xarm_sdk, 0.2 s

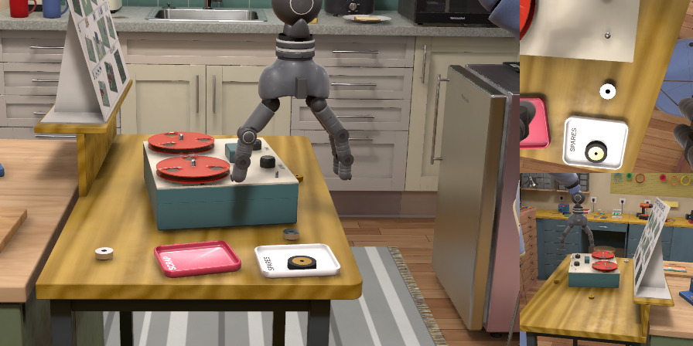R 548 133 122, 0 0 -100, -92 -39 0, 147, tips 0 -85 177, 15 84 178, -15 84 178. Base. Camera 355 1443 512, 18 -94 -29, -98 -19 2
arm.set_servo_cartesian([548.3, 132.5, 121.6, 180.0, 0.0, -67.0])
arm.set_gripper_position(822)
arm.move_thumb(0.0, -85.4, 177.1)
arm.move_index(15.2, 84.4, 178.2)
arm.move_middle(-15.2, 84.4, 178.1)
base.move(0.0, 0.0, 0.0)

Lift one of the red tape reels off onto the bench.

arm.set_servo_cartesian([563.6, 128.1, 150.7, 179.8, -0.1, -67.1])
arm.set_gripper_position(828)
arm.move_thumb(0.0, -86.3, 177.2)
arm.move_middle(-15.2, 84.5, 178.1)
